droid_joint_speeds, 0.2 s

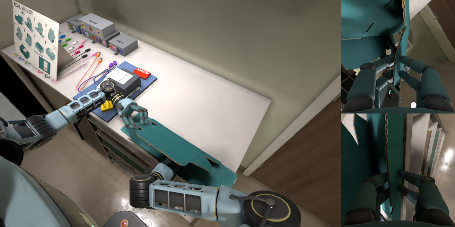R joints 78 16 -123 121 -159 85 120, 390 -23 904, 66 3 -75, -75 -5 -66, 0, tips 19 -7 128, 19 5 126, -19 5 126, -19 -8 128. L joints 14 32 -11 76 -65 93 -43, 439 164 981, -9 -99 -14, 75 -16 64, 6, tips 18 10 127, 19 -12 130, -19 -13 130, -19 9 127. Torso joints 785. Base. Camera 177 -160 1591, 49 36 -80, 62 -78 3

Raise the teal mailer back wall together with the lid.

[0.13, 0.17, 0.34, -0.09, 0.90, -0.36, -0.51, 1.00, 0.000, 0.000, 0.000, 0.000, 0.000, 0.000, 0.000, 0.000, 0.000, 0.000, 0.000, 0.000, 0.20, -0.08, 0.03, -0.26, 0.31, -0.22, 1.02, 0.57, 0.000, 0.088, 0.010, 0.000, -0.038, 0.001, 0.000, -0.047, -0.001, 0.000, 0.065, 0.006, 0.000, 0.000, 0.000, 0.00]
